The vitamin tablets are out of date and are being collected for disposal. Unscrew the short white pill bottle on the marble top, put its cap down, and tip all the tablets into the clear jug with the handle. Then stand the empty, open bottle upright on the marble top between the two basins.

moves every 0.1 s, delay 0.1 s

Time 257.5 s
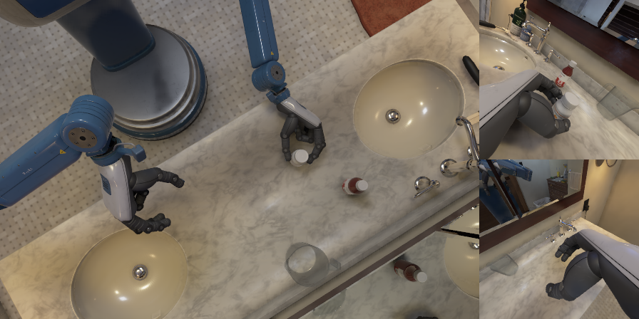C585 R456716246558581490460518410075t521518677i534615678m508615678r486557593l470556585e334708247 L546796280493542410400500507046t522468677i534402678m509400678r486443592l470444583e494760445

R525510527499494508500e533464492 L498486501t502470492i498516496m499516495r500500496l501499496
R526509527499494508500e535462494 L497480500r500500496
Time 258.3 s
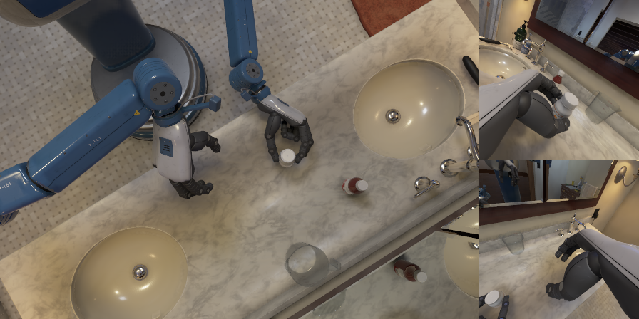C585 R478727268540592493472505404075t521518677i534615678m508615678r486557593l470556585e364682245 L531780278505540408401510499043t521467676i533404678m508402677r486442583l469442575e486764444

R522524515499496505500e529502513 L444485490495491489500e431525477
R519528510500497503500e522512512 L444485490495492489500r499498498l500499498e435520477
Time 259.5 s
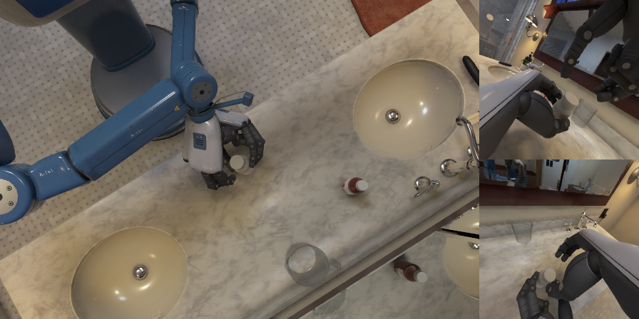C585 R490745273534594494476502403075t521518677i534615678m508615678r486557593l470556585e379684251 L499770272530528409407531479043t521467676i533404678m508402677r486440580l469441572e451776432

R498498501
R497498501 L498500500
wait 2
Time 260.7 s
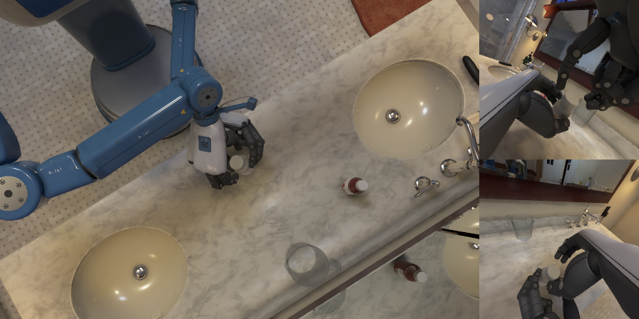C585 R492755272533594494476502403062t522525677i534608678m508608678r486557593l470556585e380689253 L499771272530528409407531479043t521467676i533404678m508402677r486440580l469441572e451776432

R501509500t499500500i500499500m501500500r500500501l500500501
R500504500500500500500t500507499i500495499m500496499r499500500l501500500
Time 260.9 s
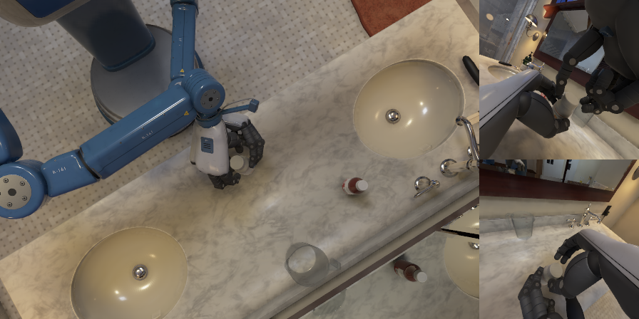C585 R493758272533594494476502403055t522529677i534605678m509605678r486557593l470556584e381690254 L499771272530528409407531479043t521467676i533404678m508402677r486440580l469441572e451776432

R499500500t500501500i500499500m500499500r499500500l500500501
Rt500504500i500497500m500498500l500500499
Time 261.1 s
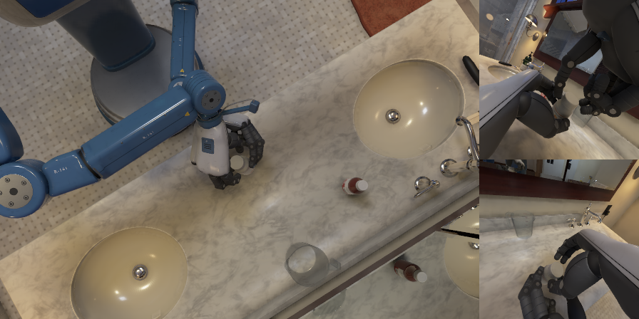C585 R493759272533594494476502403051t521531676i534603678m509604677r486557593l470556584e381691254 L499771272530528409407531480043t521467676i533404678m508402677r486440580l469441572e451776432

Rt500499501r500500501l500500501
Rt500504500i500496500m500496500
Rt500504500i500495500
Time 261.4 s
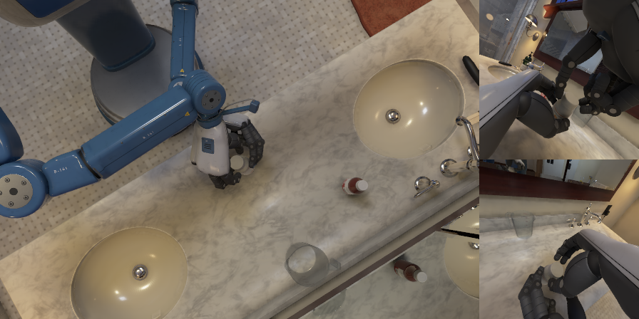C585 R493758272533594494476502403050t521531677i534602678m509604678r486557593l469556584e381691254 L499771272530528409407531480043t521467676i533404678m508402677r486440580l469441572e451776432

Rt500505500i500495500m500496500
Rt500504500i500495500m500496500
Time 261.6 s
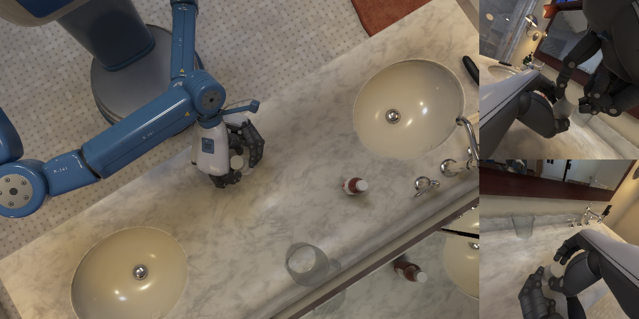C585 R493758272533594494476502403044t522534677i534599678m509600677r486557594l469556585e381691254 L499771272530528409407531480043t521467676i533404678m508402677r486440580l469441572e451776432

Rt500504500i500495500m500496500
Rt500499500i500495500m500496500
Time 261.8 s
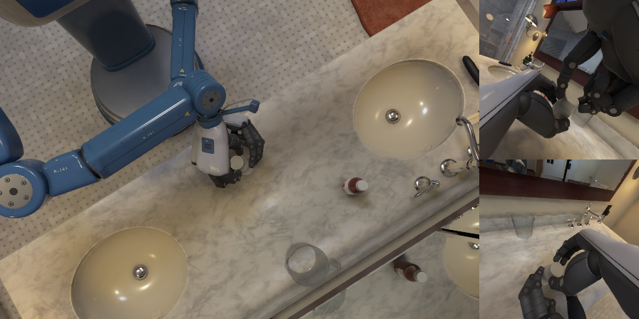C585 R493758272533594494476502403040t522536677i534596678m509598677r486557594l469556585e381691254 L499771272530528409407531480043t521467676i533404678m508402677r486440580l469441572e451776432

Ri500501500m500496501
Ri500501500m500496501
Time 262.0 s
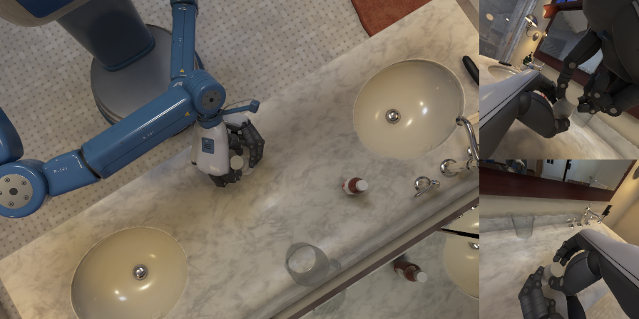C585 R493758272533594494476502403039t521535677i534594678m509596678r486557594l469556585e381691254 L499771272530528409407531479043t521467676i533404678m508402678r486440580l469441572e451776432

Rm500495500
Rt500508498i500495499m500498498l501500499
Rt501518496i499491498m500494497r500501496l501500497
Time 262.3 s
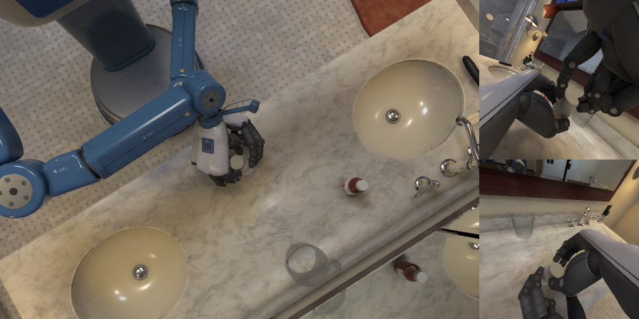C585 R493758272533594494476502403040t521534677i534596678m509594679r486557594l469556585e381691254 L499771272530528409407531479043t521467676i533404678m508402678r486440580l469441572e451776432

Rt502527493i498487497m499490496r500500496l501501496
Rt502524494m499489496r500500496
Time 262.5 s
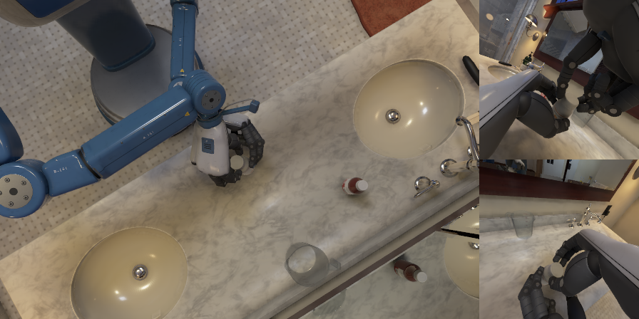C585 R493758272533594494476502403037t521536676i534594678m509594678r486557593l470556584e381691254 L499771272530528409407531480043t521467676i534404678m508402678r486440580l469441572e451776432

Rt502520495i498489497m499490496r500500496l501501496
R498498501498496500500t502523494i498488497m500489496r500500496
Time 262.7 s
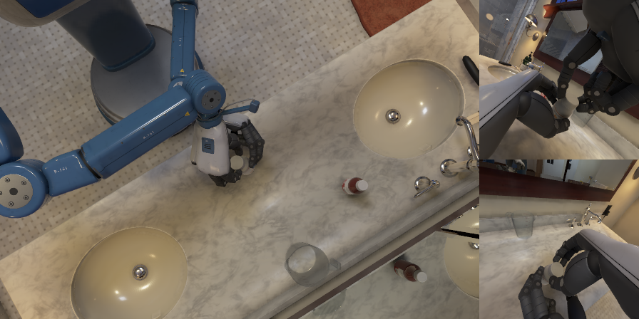C585 R493758272533594494476502403035t521537676i534593678m509594678r486557590l470556581e381691254 L499771272529528409407531480043t521467676i534404678m508402678r486440580l469441572e451776432

R498498501497492500500t503526492i498487496m500487495r500501496l501501497 L499498501500501500500
R498498501495485501500t503529492i498485496m500486495r500501496l500501497 L499498501501503499500
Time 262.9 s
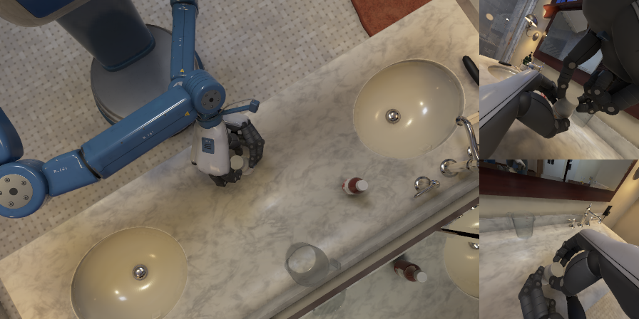C585 R493758272533594493478501402035t521537676i533593678m508593677r486557587l470557579e381690254 L499771272529528409407531480043t521467676i534404678m508402678r486440580l469441572e451776432

R498499500493479501500t501526493i499486496m500488496r500501496l500501497e486486489 L499499501502504499500
R499498500490472501500t498521495i499488497m500491497r500501496l500501497 L499498500502505499500t501469491i498515496r500499499
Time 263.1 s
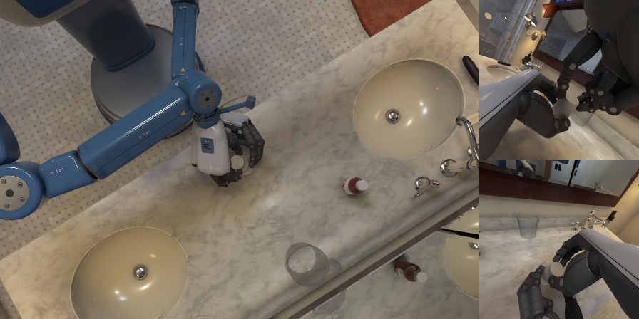C585 R493758272532594493488497401034t524538676i533594678m509593677r486558585l470558577e379689253 L499771272528528408407532481043t522467677i534404678m508403677r486440580l469441572e452776433

R499498500488466502500t495524493i499487496m500491496r500501496l500501497e475476483 L499498500502506500500
R498498501487461502500t493527492i498485496m500490496l500501497 L499498500502507500500
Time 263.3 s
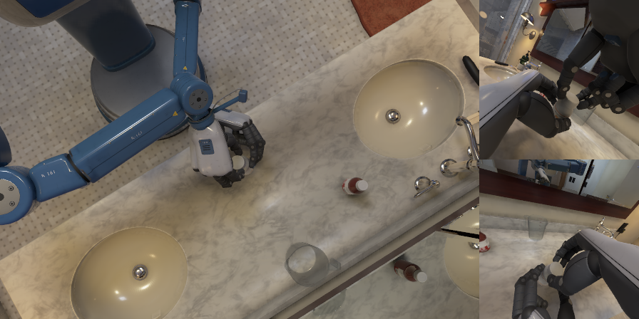C585 R493758272532594493506491401033t528538676i534594678m508591677r486558583l469558575e376685250 L499771272526529408407532484043t525468677i533404678m508404677r486440580l469441572e454775434

R498498502486458502500t491528491i498484495r499502498e467472482 L499498500502508499500t497468491
R498498501486457502500t490528491 L499498500503508499500
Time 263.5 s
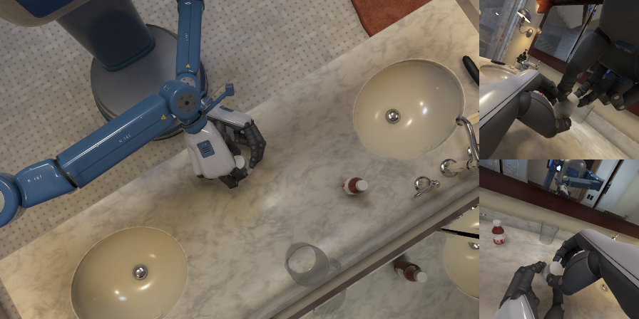C585 R493758272532595493532482407033t530538676i534594678m508591676r486559581l469559573e370680247 L499771272522530407406532488042t525468677i533404678m508405677r486439579l469441572e457774436

R498497501487457502500m500488496r499502499e466470485 L500498501503508499500
R498497500487458501500t499527492m500486495e470469488 L501498501503507499500
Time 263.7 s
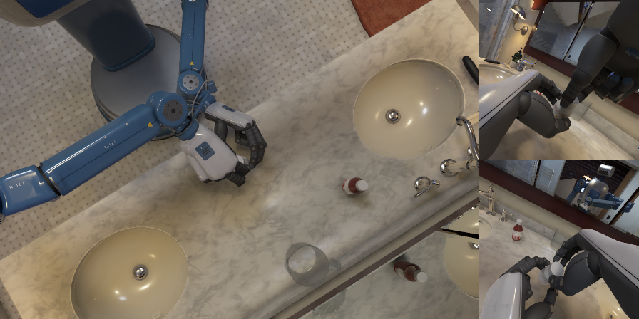C585 R493758272531595492559474423033t521539676i534593678m508594677r486560580l469559572e364674243 L499771272517532407406533494042t522467677i533404678m508404677r486439579l469441572e460774438

R498497500487458501500 L501498502502507499500
R498497500487459501500e483469495 L500498501502507499500
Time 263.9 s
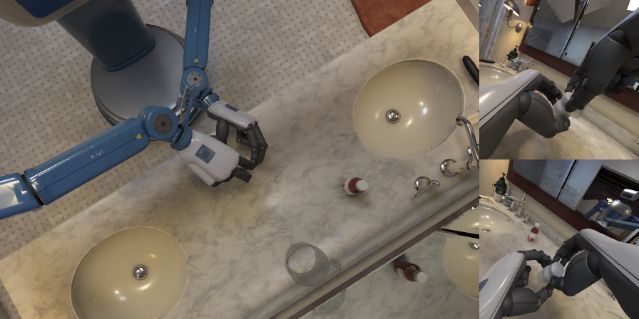C585 R493758272532595492579469447033t519539676i534592678m508594678r486560579l469559572e359667241 L499771272513534407406533499042t522467676i533404678m508403677r486439579l469441572e464773439

R499497500487459502500t502527492i498486496m500485494 L500498501502507499500
R499497500487459502500 L500498501503507499500
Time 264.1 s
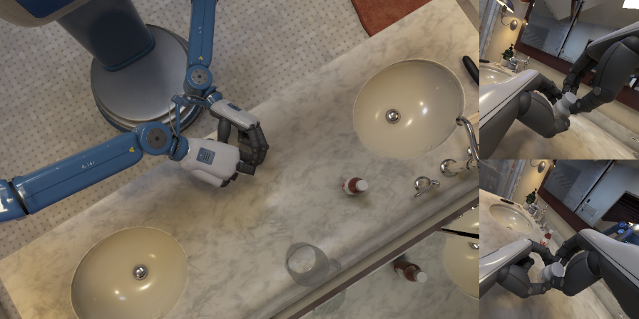C585 R493758272532594492591467476033t519538676i534592677m508594678r486561579l469559572e355660240 L499770272509535407406534504042t522467676i533404678m508403677r486439579l469441572e468771441

R499497500487459502500 L500499501503507500500
R499497500487459502500 L500498501502507499500
